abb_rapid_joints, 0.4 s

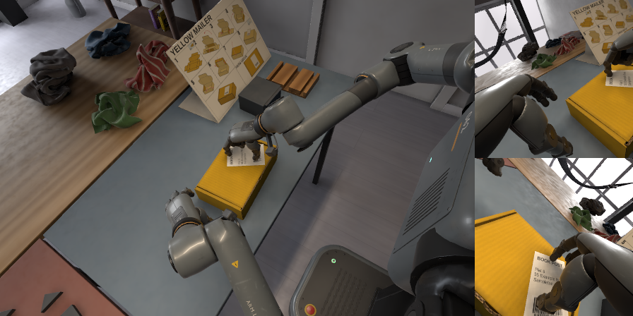R joints 33 46 -62 114 15 -65 63, 538 -59 91, 5 1 -100, 97 26 5, 41, tips 18 7 124, 27 86 125, 6 44 74, -13 40 66. L joints -2 31 -14 124 35 -62 21, 522 165 134, 7 -35 -93, -96 22 -15, 74, tips 17 -2 124, 28 -92 125, 6 -92 125, -17 -92 122. Torso joints 731. Base. Camera 230 311 794, 37 -41 -83, -83 -55 -10
T_ROB_R: MoveAbsJ [33.3,45.7,-62.3,114.4,15.0,-64.6,62.8], vmax, fine, tool0;
T_ROB_R: g_MoveTo 40.8;
T_ROB_R: Set_thumb [17.9,7.3,123.8];
T_ROB_R: Set_index [27.1,85.6,125.0];
T_ROB_R: Set_middle [5.6,43.6,74.4];
T_ROB_R: Set_ring [-13.1,40.2,66.3];
T_ROB_L: MoveAbsJ [-2.0,30.8,-14.4,124.5,34.7,-61.8,21.1], vmax, fine, tool0;
T_ROB_L: g_MoveTo 74.1;
T_ROB_L: Set_thumb [16.7,-1.7,124.1];
T_ROB_L: Set_index [27.7,-92.2,125.1];
T_ROB_L: Set_middle [5.6,-92.3,125.2];
T_ROB_L: Set_ring [-16.6,-92.0,121.6];
Set_torso [730.5];
Set_base [0.0,0.0,0.0];

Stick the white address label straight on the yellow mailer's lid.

T_ROB_R: MoveAbsJ [33.5,45.9,-62.0,114.9,15.4,-65.1,62.7], vmax, fine, tool0;
T_ROB_R: g_MoveTo 41.6;
T_ROB_R: Set_thumb [17.3,6.2,123.9];
T_ROB_R: Set_index [26.7,85.9,125.0];
T_ROB_R: Set_middle [5.6,43.7,73.9];
T_ROB_R: Set_ring [-13.2,40.5,66.3];
T_ROB_L: MoveAbsJ [-6.7,25.2,-10.6,121.1,39.5,-56.0,25.2], vmax, fine, tool0;
T_ROB_L: g_MoveTo 94.6;
T_ROB_L: Set_thumb [17.0,9.3,123.9];
T_ROB_L: Set_index [29.1,-102.2,124.9];
T_ROB_L: Set_middle [5.6,-102.3,125.1];
T_ROB_L: Set_ring [-17.6,-103.0,120.6];
Set_base [0.1,0.0,0.0];
